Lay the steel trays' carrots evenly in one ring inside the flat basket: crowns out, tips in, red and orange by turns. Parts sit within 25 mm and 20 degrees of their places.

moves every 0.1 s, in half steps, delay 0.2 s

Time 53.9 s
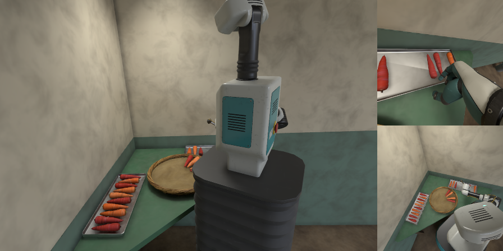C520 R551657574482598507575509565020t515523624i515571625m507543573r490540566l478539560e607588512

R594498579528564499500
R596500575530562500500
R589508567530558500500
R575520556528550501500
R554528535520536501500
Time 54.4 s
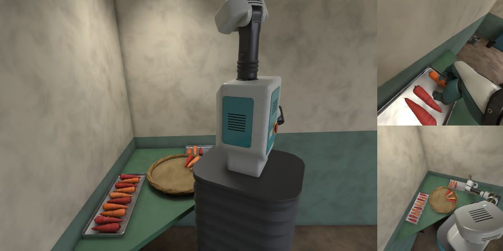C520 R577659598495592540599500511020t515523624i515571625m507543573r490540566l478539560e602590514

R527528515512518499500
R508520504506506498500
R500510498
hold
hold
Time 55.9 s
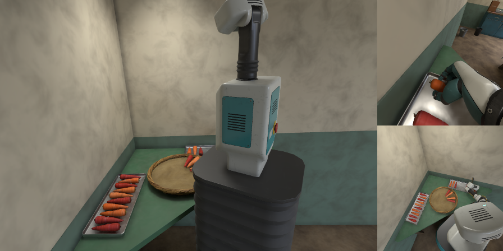C520 R583675602501588547600500499016t515525624i515568626m507543573r490540566l478539560e587606509

Rt500507499i501492498r500500499l501500499
Rt501515497i502485496m500500497r500500497l501500497
Rt502521494i503482494
Rm500500497r500500497
R498490498t501521494i503481494m500500497r500500497l501501497
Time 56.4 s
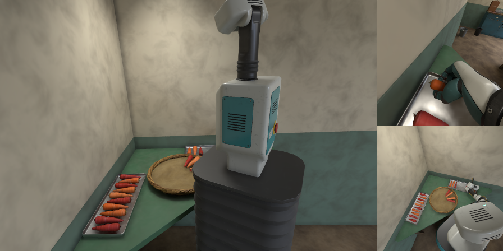C520 R583675602501588547600500499014t515526624i515566625m507543571r490540564l479539557e587606509

R498478498t501520494m500500497r500500497
R494454498m500500497r500500497
R488426495m500500497r500500497l500500498
R463414484
R424422466500500502500m500500497r500501498l500500498
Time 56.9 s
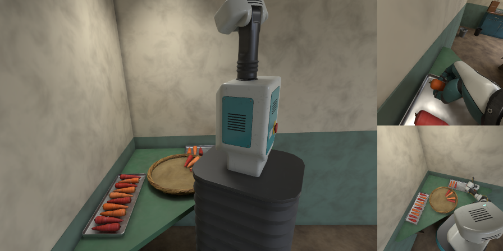C520 R582665601501588547600500499013t515527624i515566625m507543566r491540559l479540553e593602510

R390444452
R375466447500500502500
R367484445m500501499r499501499l500501499
R369494445500500502500
R369496445500500504500
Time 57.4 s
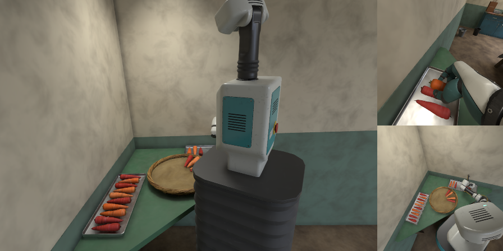C520 R557655590499588547600501499014t515527624i515566625m507544564r490541558l479540552e584608507

R371496445t502520494m500501499r500501499l500501499
R371496443500500502500
R371498443500500502500
R371498443r500501499
R373498445500500504500
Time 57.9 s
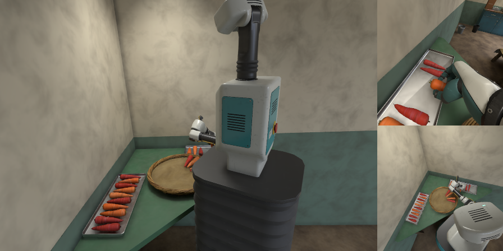C520 R520655575497588547600504498014t515527624i515566625m507545563r490542556l478542551e553620496

R373498445
R375496445
R379498445500498504500
R394502450
R420508462
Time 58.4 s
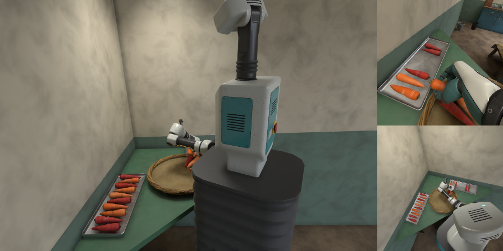C520 R491655563496588547600506499014t515527624i515566625m507545563r490543556l478542551e525616485

R449512475
R477512487
R492506494500500502500
hold
R502496498
